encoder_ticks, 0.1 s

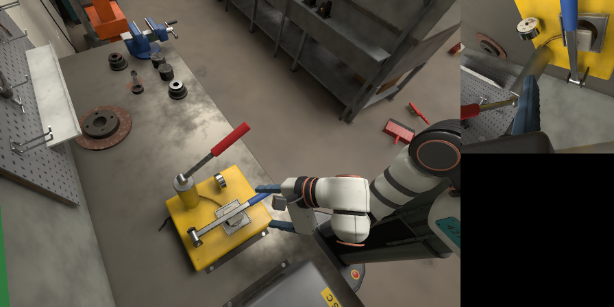R joints 13 -7 134 -43 -107 144, 382 -319 241, 43 -57 -70, 3 79 -62, 96. Torso joints 849. Camera 559 -208 773, -27 -41 -87, -86 52 3
2196,1971,3567,1554,828,3690,96,849

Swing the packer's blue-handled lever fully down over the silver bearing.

done
